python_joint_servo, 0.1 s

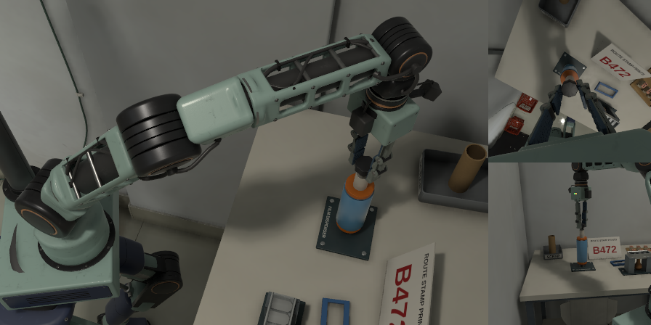R joints -148 -36 -125 67 -29 90 171, 578 -12 246, 0 0 -100, 44 -90 0, 35. Torso joints 294. Base. Camera 294 -576 1116, 7 56 -83, 99 -12 -1
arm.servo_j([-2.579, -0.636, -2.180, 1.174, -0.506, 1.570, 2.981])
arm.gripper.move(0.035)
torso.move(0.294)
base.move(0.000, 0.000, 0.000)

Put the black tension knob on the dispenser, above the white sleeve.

arm.servo_j([-2.576, -0.642, -2.170, 1.164, -0.515, 1.579, 2.939])
arm.gripper.move(0.026)
